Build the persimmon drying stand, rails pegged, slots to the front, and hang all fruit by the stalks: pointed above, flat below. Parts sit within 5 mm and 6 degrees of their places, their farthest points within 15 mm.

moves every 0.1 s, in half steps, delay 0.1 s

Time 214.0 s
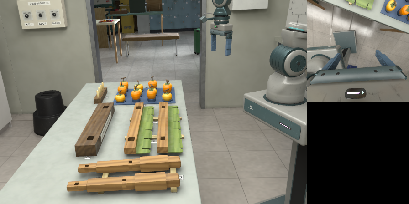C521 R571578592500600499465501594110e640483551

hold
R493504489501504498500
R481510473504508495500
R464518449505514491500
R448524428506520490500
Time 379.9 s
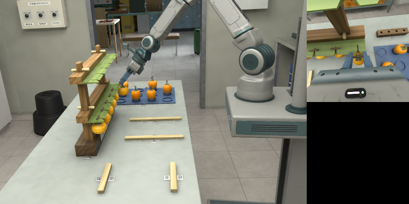C521 R454610596435576502504500600030e554502590

hold
R487500503499500502500
R473500504
R463500503
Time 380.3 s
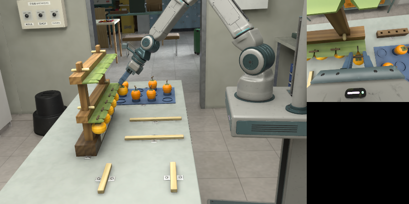C521 R453609596435576502504501600030e554502590

R466500503
R474500499
R482502500
hold
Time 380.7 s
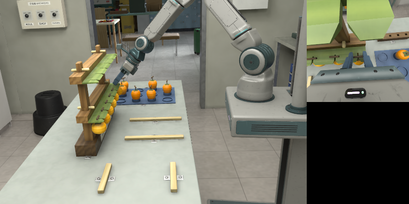C521 R447610596435576502504501600030e549505590

R497500500502500501509
hold
hold
hold
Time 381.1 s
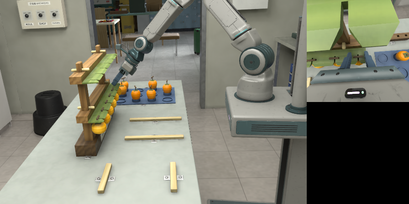C521 R445610596435576502504500600039e548505589

hold
hold
R516492503
R535486511
R559492536498500499500
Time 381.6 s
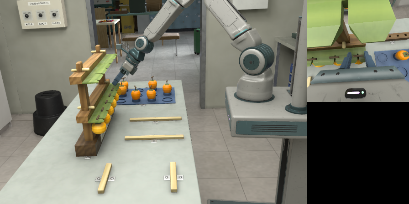C521 R447609597435576502504500600039e549505589

R573506559497500495500
R581514575496500492500
R584514578498498493500
R586516575501496493500
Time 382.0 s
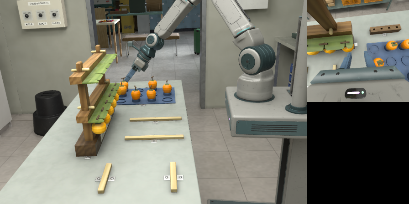C521 R462610609437578501504502600039e560503598

R589520574501494493500e569508552
R589522572501490493500e570510551
R589522569502488494503
R589520569503490497500
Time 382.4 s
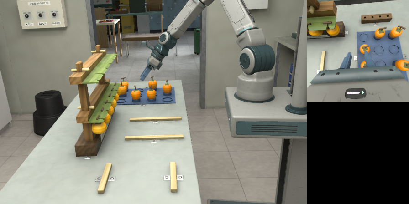C521 R480614623441581498499501600039e574504609

R590520567501496498500
R591520568500504500500
R589516572500512503500
R581514568499516504500
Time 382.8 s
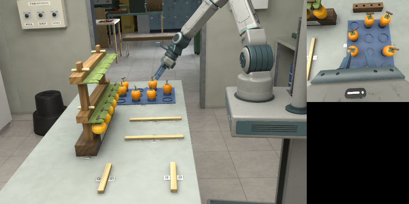C521 R498617637441581499497500600042e590508618

R572512560499518507500
R553510542499514504500
R531506526500508503500
R512502510500504500500
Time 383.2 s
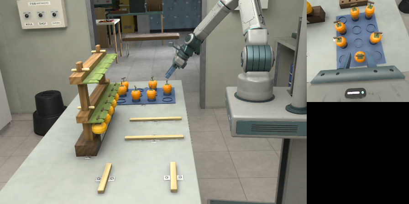C521 R511619648438579505508501600042e605511623

hold
hold
hold
R493514499
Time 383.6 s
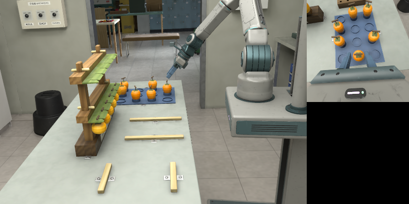C521 R512620649438579505509501600042e606511623

R486526501
R483532502
R486528501
R493516499
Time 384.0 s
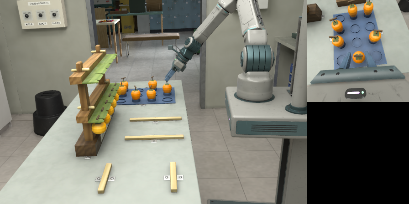C521 R509625649438579505509501600042e604514626

R497506500
hold
R500500500500500500488
hold
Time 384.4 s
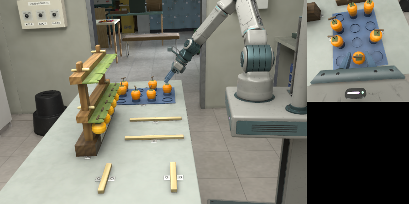C521 R509626649438579505509501600040e603516627

hold
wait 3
R498480496
R497460487500498500500
R494442461500494500500
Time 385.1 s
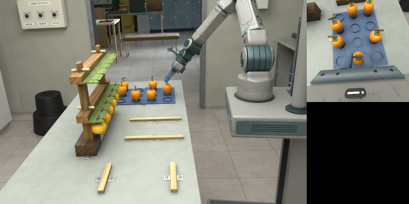C521 R508625649438579505509501600030e603515626

R493438434500490500500
R488438412500488500500
R486440402500488500500
R485442399499486502500
